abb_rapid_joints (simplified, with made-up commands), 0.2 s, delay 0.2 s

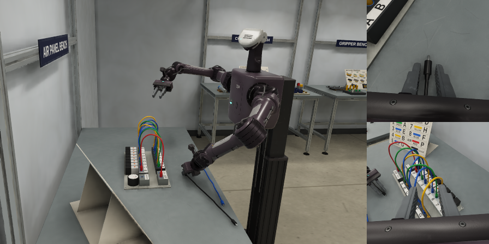R joints 108 95 -99 108 -46 41 -115, 498 -309 346, 44 76 -47, 87 -50 0, 33. L joints 71 56 -121 115 -6 -6 -124, 378 45 21, 22 -70 -68, -95 -30 0, 23. Torso joints 771. Base. Camera 705 1451 742, -20 -93 -30, -98 19 5
T_ROB_R: MoveAbsJ [108.0,94.9,-99.1,108.2,-45.9,40.7,-115.4], v10, fine, tool0;
T_ROB_R: g_MoveTo 33.2;
T_ROB_L: MoveAbsJ [71.3,55.6,-121.0,115.5,-6.3,-5.7,-123.8], v10, fine, tool0;
T_ROB_L: g_MoveTo 23.2;
Set_torso [771.4];
Set_base [0.0,0.0,0.0];

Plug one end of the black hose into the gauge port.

T_ROB_L: MoveAbsJ [70.6,54.4,-120.8,114.5,-5.8,-6.0,-123.7], v30, fine, tool0;
